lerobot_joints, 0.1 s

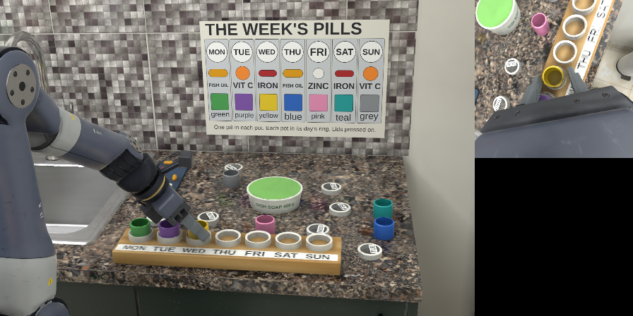R joints 10 10 113 -44 36 -106, 438 -157 916, 37 -48 -80, -79 -61 -1, 54. Torso joints 383. Base. Camera -657 -502 1535, 90 21 -39, 21 -98 -4
{"j1.pos": 9.9, "j2.pos": 9.9, "j3.pos": 113.0, "j4.pos": -43.7, "j5.pos": 35.9, "j6.pos": -105.8, "grip.pos": 49, "t1.pos": 382.6, "forward.pos": 0.0, "left.pos": 0.0, "turn_left.pos": 0.0}

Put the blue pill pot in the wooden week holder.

{"j1.pos": 9.9, "j2.pos": 9.6, "j3.pos": 112.8, "j4.pos": -43.1, "j5.pos": 36.2, "j6.pos": -106.5, "grip.pos": 50, "t1.pos": 382.7, "forward.pos": 0.1, "left.pos": -0.2, "turn_left.pos": 0.0}
